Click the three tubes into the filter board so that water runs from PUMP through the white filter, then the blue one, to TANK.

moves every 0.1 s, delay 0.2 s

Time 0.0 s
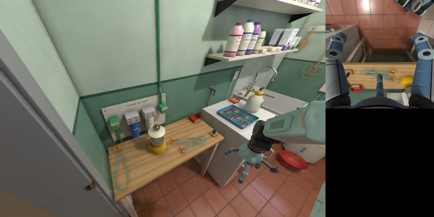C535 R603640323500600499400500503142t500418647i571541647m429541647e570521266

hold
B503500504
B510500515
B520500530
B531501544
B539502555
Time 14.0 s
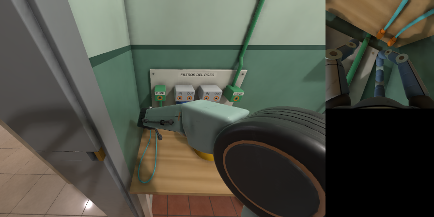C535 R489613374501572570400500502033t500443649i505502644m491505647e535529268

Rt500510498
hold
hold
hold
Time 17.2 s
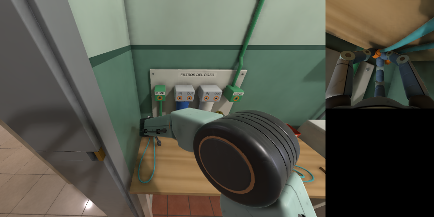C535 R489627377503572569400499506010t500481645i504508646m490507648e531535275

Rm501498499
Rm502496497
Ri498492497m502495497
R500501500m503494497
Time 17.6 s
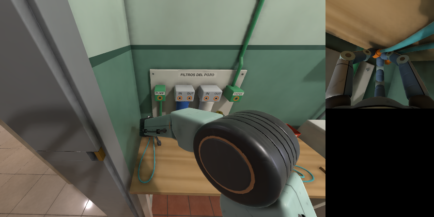C535 R489627377503572569400499506011t500481645i504508646m490507648e531535275

Rm504492496
Ri499491498m506490496
hold
hold
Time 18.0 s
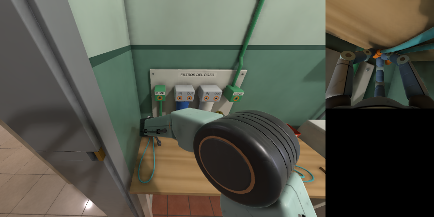C535 R489627377503572570400499506011t500482644i504509646m490507647e531535275

hold
hold
hold
hold
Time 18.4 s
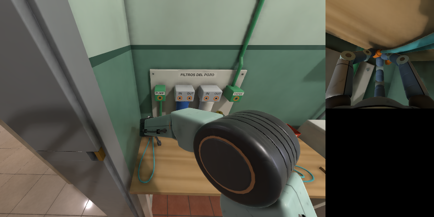C535 R489627377503572570400499506010t500482644i504509646m490506647e531535275

hold
hold
hold
hold
hold
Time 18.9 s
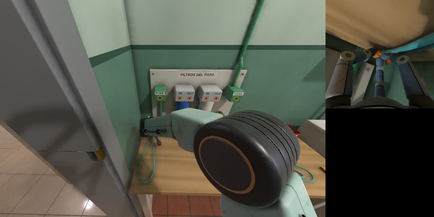C535 R489627377503572570400499506010t500482644i504509646m490506647e531535275

R503499499
R508498497
R510498497
R509498497
R507500498
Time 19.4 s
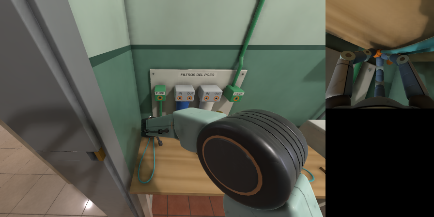C535 R491626376503572570400499506010t500482644i505509647m491506647e532534274

R505500498
hold
hold
hold
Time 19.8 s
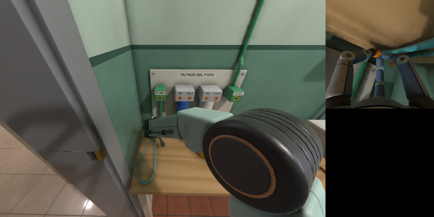C535 R494626375503572570400499506010t500482644i505509647m491506647e533532273

R501486500500500499500
R503472498502500499500
R508462494508499499500
R514458491513499498500
R519458489516499497500
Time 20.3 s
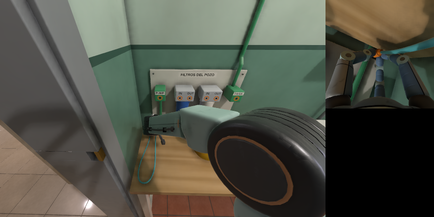C535 R494620375504571570400499506010t500482644i505509647m491506647e535530270

R522460487516499497500
R527461485513498498500
R532462483509497499500
R535463483504497499500
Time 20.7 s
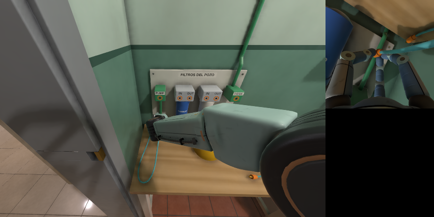C535 R502602371504554584400502504010t500482644i505509647m491506647e543521259

R537465483501498499500
R536470484499498499500
R534473486498498499500
R528479490496499499500
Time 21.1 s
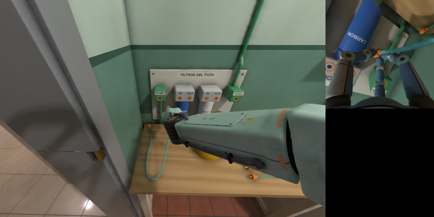C535 R516586363501547588400503500010t500482644i505509647m491506647e554514242

R520485494495499499500
R515488496495499500500
R513490497495499500500
R513491497495499500500
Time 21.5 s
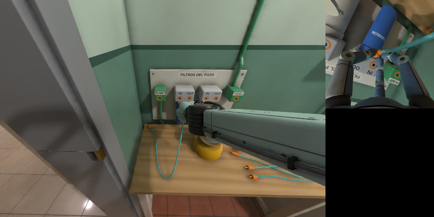C535 R529576359499551586400504497010t500483644i505509647m491506647e559512230

R513491498495500500500
R514491498495500499500
R515491499495499499500
R516491500496499500500
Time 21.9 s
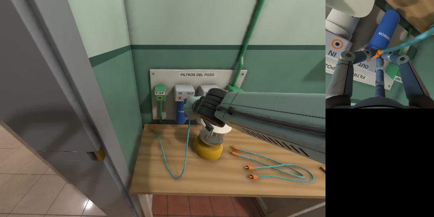C535 R534572357498557582400503495010t500483644i505509647m491506647e560511226

R516491500497499500500
R515493502
R512494503499500500500
R507497502
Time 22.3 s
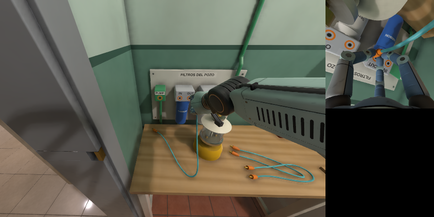C535 R541569357497562578400503494010t500483644i505509647m491506647e559511224

hold
hold
hold
hold
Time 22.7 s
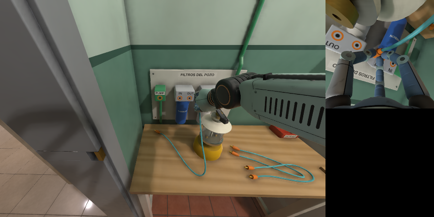C535 R544567358497563578400503494010t500483644i505509647m491506647e558511224

R489506500
R478514500
R472524501
R471532502499501500500
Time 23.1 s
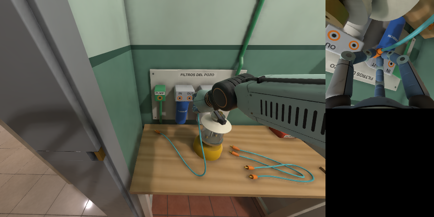C535 R541569358497563578400503494010t500483644i505509647m491506647e558511225

R473538503498503501500
R477543504497505502500
R481546505497506502500
R484547505496507502500
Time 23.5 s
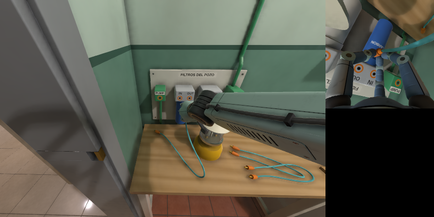C535 R530583359500564577400503497009t500483644i506509647m491505647e558512232

R487546504496508502500m499503501
R490547504496509503500
R493545503496509503500m499504501
R496541503496508503500
